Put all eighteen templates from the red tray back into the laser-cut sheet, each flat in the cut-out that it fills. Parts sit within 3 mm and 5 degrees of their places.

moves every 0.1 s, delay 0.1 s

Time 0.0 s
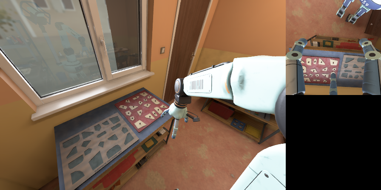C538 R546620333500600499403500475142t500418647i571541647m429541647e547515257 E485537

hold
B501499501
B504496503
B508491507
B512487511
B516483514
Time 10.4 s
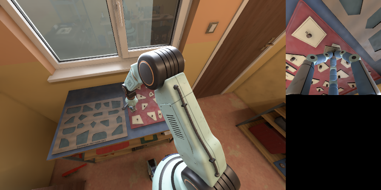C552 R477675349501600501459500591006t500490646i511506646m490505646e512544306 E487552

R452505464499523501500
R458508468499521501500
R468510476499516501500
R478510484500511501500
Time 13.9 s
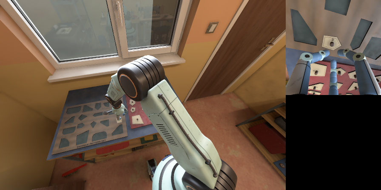C552 R459678337500600500507500600026t500479646i518510646m482511646e499548299 E487552

R546496538500513500500
R550498541501514499500
R550500541501514499500
R549501540500514500500
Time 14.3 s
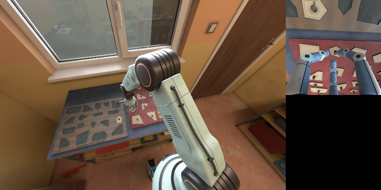C552 R479676353500600500527500596026t500479646i518510646m482511646e510546306 E487552

R549500540500514500500
R549500540500514499500
R550500541501514499500
R549500540501514500500
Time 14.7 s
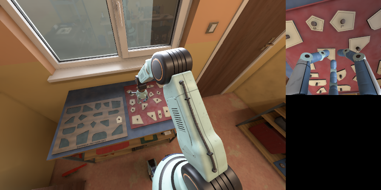C552 R501676371500600499547501588026t500479646i518510646m482511646e522549314 E487552

R550500540500514500500
R549500540500514499500
R549500541501514499500
R544502536501512500500
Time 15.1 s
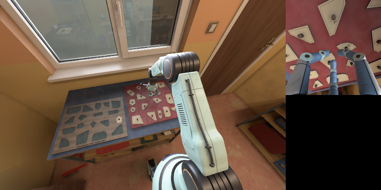C552 R521676386500600499563501578026t500479646i518510646m482511646e534556322 E487552

R538504531501511500500
R529505524501508499500
R520505517501506499500
R511505509
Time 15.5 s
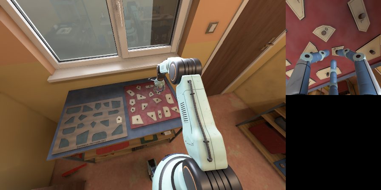C552 R539678401500600500575500566026t500479646i518510646m482511646e542565328 E487552

R506504505500502500500
hold
hold
hold
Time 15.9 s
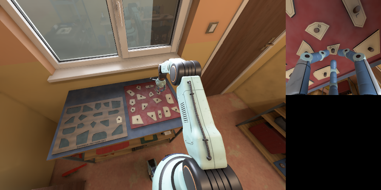C552 R541679403500600500577500564026t500479646i518510646m482511646e544568330 E487552

hold
R500504499
R499509499t500504500i496498500m503498500
R499512499
R500513500
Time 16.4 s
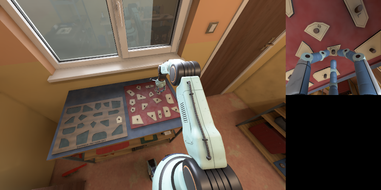C552 R541681402500600500577500564023t500481646i517510646m483510646e544569330 E487552

R500511500t500504500i496498500m503498500
R500507500i496498500m503498500
Rt500504500i496498500m503498500
Rt500504500i496498500m503498500
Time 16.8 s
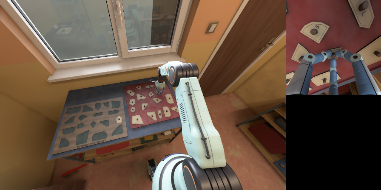C552 R541685402500600500577500564015t500485646i513508646m486508646e544572331 E487552

Rt500504500i496498500m503498500
Rt500504500i496498500m504498500
Rt500502499i496498498m503498499
R500496500t500506496i490494494m509495495
R499492500500499500500t500511493i485491489m515492490
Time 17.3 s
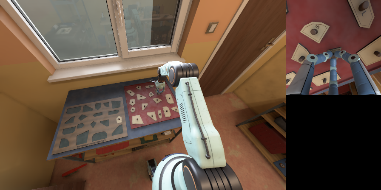C552 R541685402500600500577500564009t500488647i510506647m488507647e544572331 E487552

R495487497500497500500t500512494i485491490m516491490
R489484493500493500500t500511494m515492491
R478483487500486500500
R467485481500480500500
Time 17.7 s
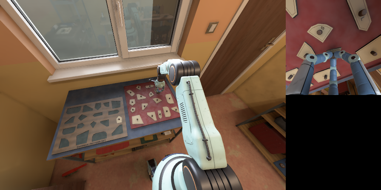C552 R538680401500600500573500568006t500489646i509505646m489506646e543567329 E487552

R454489473500473500500
R446493468500467500500
R444497466500465499500
R443499466499465499500
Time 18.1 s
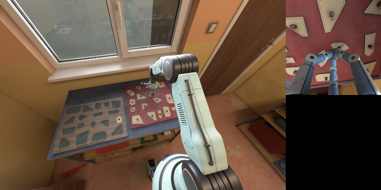C552 R520675390500600501541499591006t500489646i509505646m489506646e533557323 E487552

R443500466499465500500
R443500467499466501500
R443500466499465500500
R443500466500465500500
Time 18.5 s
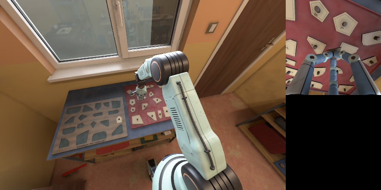C552 R495675376500600500490500599006t500489646i509505646m489506646e520553316 E487552

R444500467500466500500
R443500467499466501500
R444500467499466501500
R445500467500466500500
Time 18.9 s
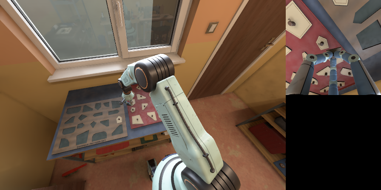C552 R469675361501600500440500580006t500489646i509505646m489506646e507553309 E487552

R443500466500465500500
R443500467500465500500
R443500466499465501500
R444500467499466501500
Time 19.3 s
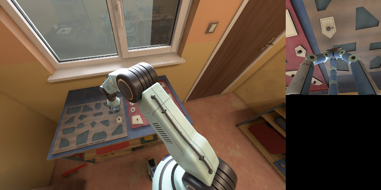C552 R444675346501600500408501538006t500489646i509505646m489506646e494556302 E487552

R444501467500466500500
R444503467500466500500
R450506471500469501500
R457508474500473501500
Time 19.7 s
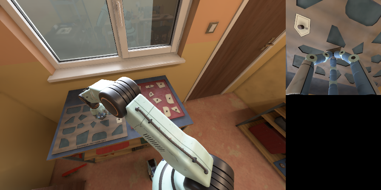C552 R422675333501600500400501493006t500489646i509505646m489506646e481565293 E487552

R466511480500480501500
R477512487500486501500i485493491m514491491
R487510493500492501500
R493507496500496501500
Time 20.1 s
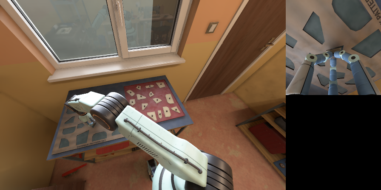C552 R404680323501600500410501455006t500489646i509505646m489506646e473577288 E487552

hold
hold
hold
R500501501500500500500
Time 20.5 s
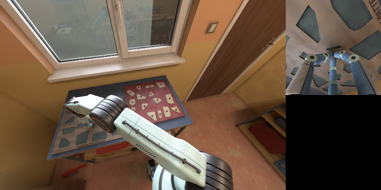C552 R402682321500600500412500452006t500489646i509505646m489506646e472579288 E487552

R500504500500499500500
R500506500500498500500
R500506500
R500506500
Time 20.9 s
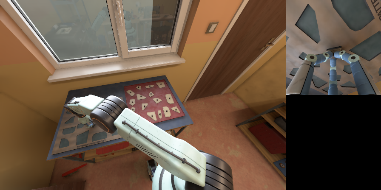C552 R402683321500600500413500451006t500489646i509505646m489506646e472580288 E487552

R500506500i486492491m515492490
R500504500
R500502500
hold
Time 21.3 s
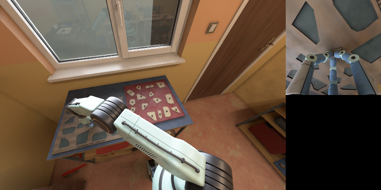C552 R402685322500600500413500451006t500489646i509505646m489506646e471581288 E487552

hold
Rt500506497i492495495m508495495
R500502500t500501500i499500500m501499500
Rt500498500i502501500m498501500
R500500500t500496500i503502500m497502500
R500495500t500492500i507504500m494504500
R501489501t500492500i508505500m493504500
R504485504i506503501m496502501
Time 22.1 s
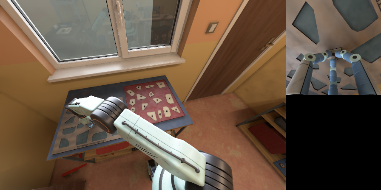C552 R402685322500600500413500451015t500485646i513507646m485508646e471581288 E487552

R509484508500498500500t500498501m499501501
R519486516501496499500
R529488525501495499500
R539492534501494500500
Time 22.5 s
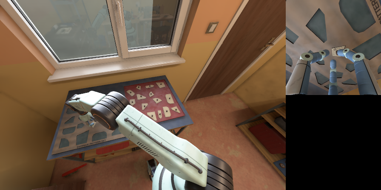C552 R407678326501600500415501448026t500479647i518510647m482510647e475574289 E487552

R545496541502492500500
R547499543502492500500
R547500542502492500500
R549500543502492499500
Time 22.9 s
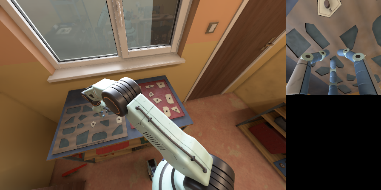C552 R425676342500600502421501439026t500479647i519510647m482510647e485565298 E487552

R548500542502492499500
R547499542502492499500
R549500543502492499500
R548500543502492499500
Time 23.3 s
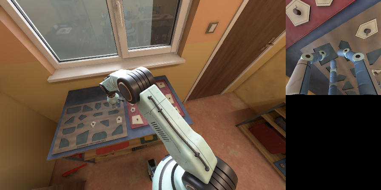C552 R447676361500600505429503430026t500479647i519510647m482510647e496562307 E487552

R548500542502492499500
R549500543502492499500
R548500543502492499500
R547500542503492499500
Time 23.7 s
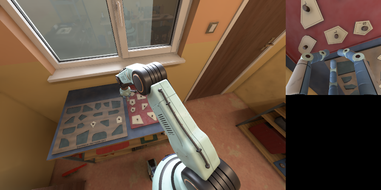C552 R468676380500600507438505421026t500479647i519510647m482510647e507563316 E487552

R548500543503492499500
R548500543502492499500
R548500542502492499500
R549500543502491499500
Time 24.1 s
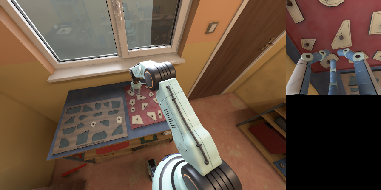C552 R489676398500600510449508415026t500479647i519510647m482510647e518568324 E487552

R546500542503492499500
R543502539503493499500
R538503534502494499500
R529504526501495499500
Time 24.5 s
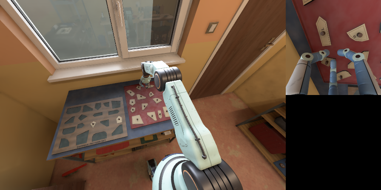C552 R510676416499599512459511409026t500479647i519510647m482510647e529579331 E487552

R520504518501496500500
R511503510
R505503506
R502502502501500499500
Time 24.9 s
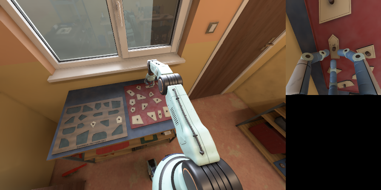C552 R519678424499599513465512407026t500479647i519510647m482510647e534590334 E487552

hold
hold
hold
R500505500
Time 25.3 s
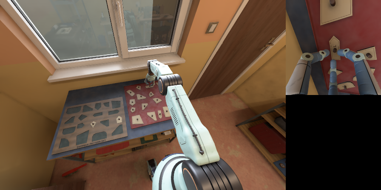C552 R520678425499599514465513407026t500479647i519510647m482510647e534590334 E487552

R500511500t500506500i495497500m505497500
R500514500
R500515500t500506500i495497500
R500512500t500506500i494497500m505497500
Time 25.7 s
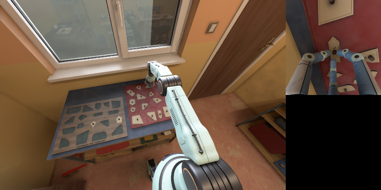C552 R520682425499599514465513407018t500484647i516509647m485509647e534593335 E487552

R500509500t500506500i494497500m505497500
Rt500506500i494497500m505497500
Rt500502499i498499499m502499499
Rt500507496i492496496m509495495
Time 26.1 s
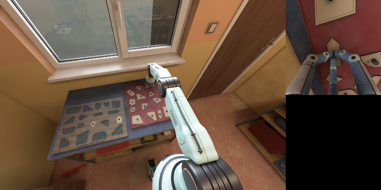C552 R520685425499599514465513407009t500488648i511506648m488506648e534596335 E487552

Rt500512493i486492491m515492490
Rt500515492i483491489m518490489
R499497500t500514492m517491489
R499492500i484491490
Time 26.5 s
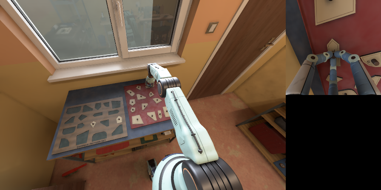C552 R520686425499599514465513407007t500489647i510505647m489506647e534596335 E487552

R496486496
R491483491
R482481483
R473484474
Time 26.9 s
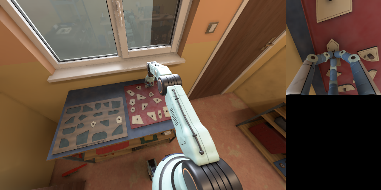C552 R518680423499599514465513407006t500490646i510506647m489506647e533589334 E487552

R463488465499501500500
R457493459
R455496457
R454499456
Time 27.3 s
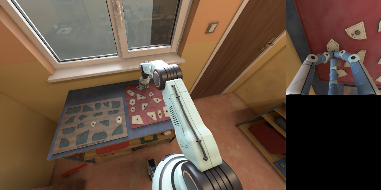C552 R503675409500599514464513408006t500490646i510506647m489506647e525571327 E487552

R454500455499501500500
R454500456498501501500
R455500457
R454500456
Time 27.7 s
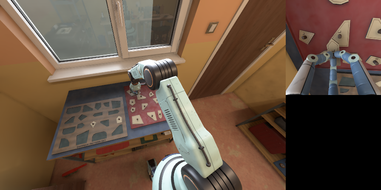C552 R483675390500599513463512408006t500490646i510506647m489506647e515561319 E487552

R454500456499501500500
R453500456
R454501456
R455502457499501500500
